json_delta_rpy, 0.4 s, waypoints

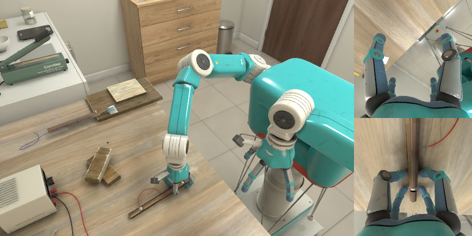R 547 -79 14, -4 -1 -100, -64 -77 3, 41, tips 0 -27 123, 27 0 123, 0 27 123, -27 0 123. L 419 149 255, 0 1 -100, 0 -100 -1, 126, tips 0 73 123, 73 0 123, 0 -73 123, -73 0 123. Camera 805 364 797, -37 -64 -67, -86 51 -1

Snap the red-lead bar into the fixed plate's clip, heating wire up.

{"right": {"position": {"x": 0.1, "y": 0.2, "z": 0.1}, "rotation": {"roll": 0.1, "pitch": 0.0, "yaw": 0.0}, "grip": 0.27, "thumb": {"thumb_x": 0.0, "thumb_y": 5.0, "thumb_z": 0.0}, "index": {"index_x": -5.0, "index_y": 0.0, "index_z": 0.0}, "middle": {"middle_x": 0.0, "middle_y": -4.0, "middle_z": 0.0}, "ring": {"ring_x": 3.0, "ring_y": 0.0, "ring_z": 0.0}}, "left": {"position": {"x": 0.2, "y": 0.0, "z": 0.0}}}
